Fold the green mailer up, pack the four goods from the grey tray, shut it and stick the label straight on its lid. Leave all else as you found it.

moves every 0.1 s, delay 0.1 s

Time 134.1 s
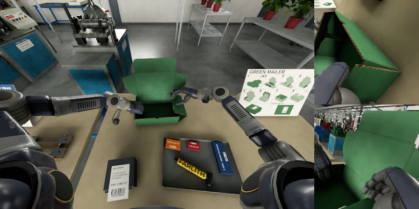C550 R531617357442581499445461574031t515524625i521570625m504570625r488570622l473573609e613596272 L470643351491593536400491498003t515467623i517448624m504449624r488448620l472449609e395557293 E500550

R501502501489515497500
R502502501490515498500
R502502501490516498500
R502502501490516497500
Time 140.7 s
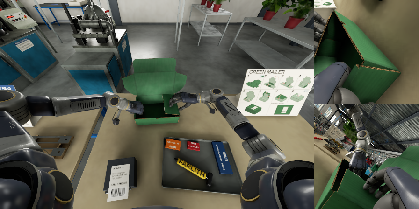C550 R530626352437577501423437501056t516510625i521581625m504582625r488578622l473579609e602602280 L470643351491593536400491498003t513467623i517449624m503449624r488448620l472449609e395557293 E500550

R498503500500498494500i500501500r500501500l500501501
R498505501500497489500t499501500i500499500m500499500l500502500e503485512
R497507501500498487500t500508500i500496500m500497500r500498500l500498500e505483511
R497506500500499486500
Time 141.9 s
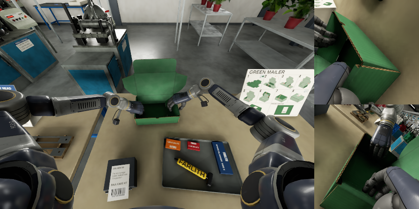C550 R531634352486599500401486498036t515522624i521572625m504574625r488573621l473573609e605586291 L471643351491593536400491498003t513467623i517448624m503449624r488448620l472449609e395557293 E500550

R504506500501500486500t500504500r500500501
R505505500500500488500l500498500
R503504500500500492500t500504499i500496499m500497500l500497500
Rm500497500r500499500l500497500
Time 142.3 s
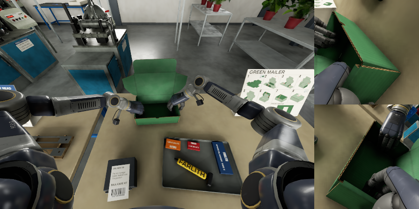C550 R533636352505600500400505498030t515526624i521570625m504572625r488572622l473570609e604579295 L471643351491593536400491498003t513467623i517448624m503449624r488448620l472449609e395557293 E500550

Ri500496500m500497500r500498499l500497500
R501500499
Rt500501500m500498500
Rt500502500i500497499m500498500l500499500
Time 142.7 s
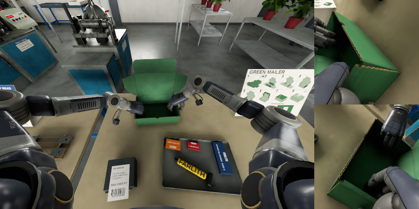C550 R533636352506600500400506498025t515529623i521568625m504570625r488570621l473567609e604578296 L471643351491593536400491498003t513467623i517448624m503449624r488448620l472449609e395557293 E500550

hold
Ri500496499m500497499l500499500
Rt500502500l500499500
R501502501503500502500t500503500i499496500
R501505504508499505500t500504499i499495499m500497499l500499500
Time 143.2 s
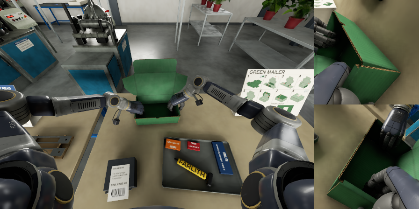C550 R533636352506600501400506498022t516530623i521567625m504568625r488570621l473565609e604578296 L471643351491593536400491498004t513467623i517448624m503449624r488448620l472449609e395557293 E500550

R501507506510499506500t500506499m500497500e506512489
R501508507510499506500t500507498i500494499m500497500l500498500e505511490
R501510505508499503500t501509498
R501513504505500498500t501510498i500493499r500499500
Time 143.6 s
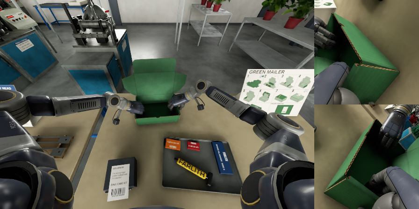C550 R533638355497599515400497496021t516530623i521566625m504567625r488570621l473563609e607583291 L471643351491593536400491498004t513467623i517448624m503449624r488448620l472449609e395557293 E500550

R500515503502501495500t500510497
R501516502501501494500t500512497i499491498m500496500
R502514501501501495500t501514495m500496499r500499500
Rt501516495i500489497m500495498
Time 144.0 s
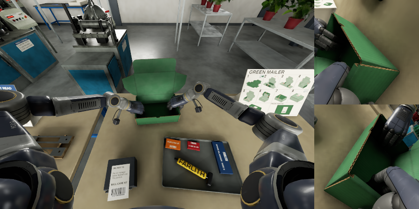C550 R533641356502598518400503497023t515529623i521567625m504567625r488569621l473563609e606583292 L471643351491593537400491498004t513467623i517448624m503448624r488448620l472449609e395557294 E500550

Rt502517495i500489497m500494499r500499500
Rt502518495r500499500
Rt502519494i499488497r500499500
hold
Rt502521493i500487496m501493498r500498500
Rt502522493
Rt503523492i500486496r500498500
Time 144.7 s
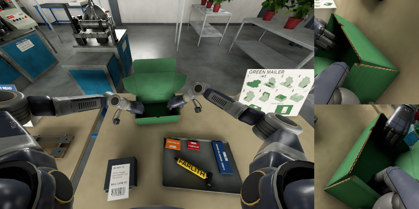C550 R533641357502598519400503498023t515529623i521566625m504567625r488568621l473563609e606583292 L471643351491593537400491498004t513467623i517448624m503448624r488448620l472449609e395557294 E500550

Rt503524491m500493498r500498500
hold
Rt503526491i499485496m500492498r500497499
Rt503527490i499484496
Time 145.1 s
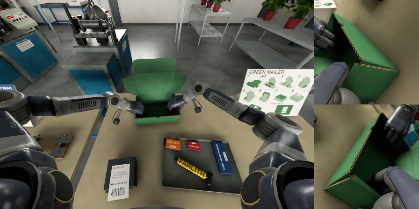C550 R533641357503598519400503498022t515530623i522566625m504567624r488567621l473563609e606583292 L471643351491593536400491498004t513467623i517448624m503448624r488448620l472449609e395557294 E500550

hold
R503510500499500499500
R504510500499499503500 Lt501475490i503518491m501507496
R505510500499499509500
